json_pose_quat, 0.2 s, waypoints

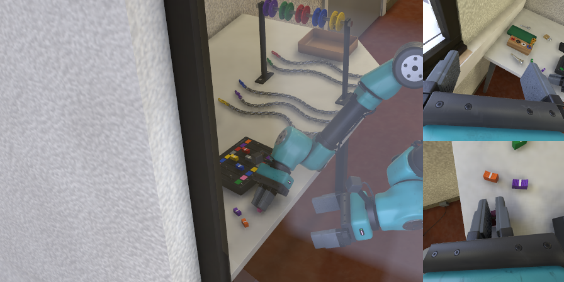R 825 108 25, 27 79 -56, 94 -33 -2, 11. L 589 407 286, 94 22 -26, 23 -97 0, 94. Camera 343 1429 1261, 34 -74 -58, -93 -36 -8
{"right": {"position": [0.825, 0.108, 0.025], "rotation": [0.278, -0.723, -0.506, -0.380], "gripper": 0.011}, "left": {"position": [0.589, 0.407, 0.286], "rotation": [0.069, -0.788, -0.090, -0.606], "gripper": 0.094}}

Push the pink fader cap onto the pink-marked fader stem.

{"right": {"position": [0.828, 0.105, 0.040], "rotation": [0.258, -0.744, -0.488, -0.375], "gripper": 0.000}}
